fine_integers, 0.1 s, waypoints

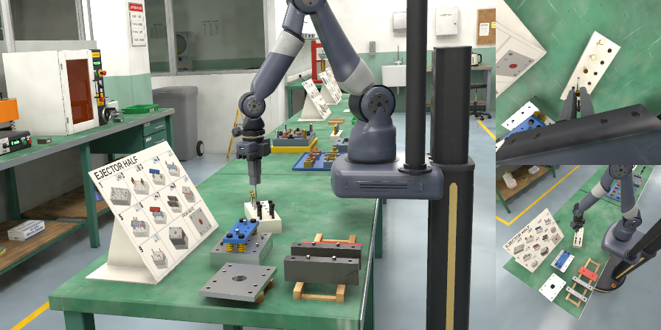R 393 144 141, 0 0 -100, -39 -92 0, 10. Base. Camera 5 1712 531, 25 -95 -21, -97 -24 -5
39289,14447,14074,30777,-6200,75,952,0,0,0

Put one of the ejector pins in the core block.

38807,16388,18074,30733,-6256,66,0,1,-47,2
